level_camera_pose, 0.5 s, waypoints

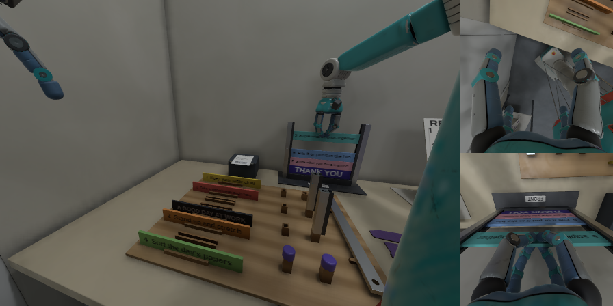R 350 110 591, 0 100 1, -45 -1 89, 6, tips 0 -9 123, 9 0 123, 0 10 123, -11 0 122. L -250 -15 140, 0 100 0, 70 0 72, 126, tips 0 73 123, 73 0 123, 0 -73 123, -73 0 123. Base. Head -46 17. Camera 310, 0 30 95, 100 0 0
R588528398500600501455499589006t500500500i500500500m500500500r500500500 L438496285500600500570500572126t500500500i500500500m500500500r500500500 B500500500 E500500

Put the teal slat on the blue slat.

R588537398500600501455499589000t500513492i482500488m500481488r518500489
